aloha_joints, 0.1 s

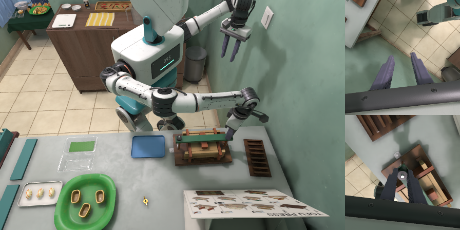R joints 106 5 -107 58 112 -86 50, 556 -29 933, 0 0 -100, 0 -100 0, 22. L joints 130 54 -89 110 125 -111 -28, 340 240 1111, 0 0 -100, -100 2 0, 41. Torso joints 298. Base. Camera 635 -567 1712, -37 47 -80, 77 64 2
[2.270, 0.937, -1.562, 1.927, 2.187, -1.939, -0.480, 0.32, 1.857, 0.080, -1.866, 1.008, 1.958, -1.501, 0.874, 0.17, 0.298, 0.000, 0.000, 0.000]

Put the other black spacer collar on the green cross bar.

[2.269, 0.937, -1.562, 1.927, 2.187, -1.939, -0.480, 0.32, 1.855, 0.080, -1.866, 1.008, 1.957, -1.500, 0.875, 0.27, 0.298, 0.000, 0.000, 0.000]
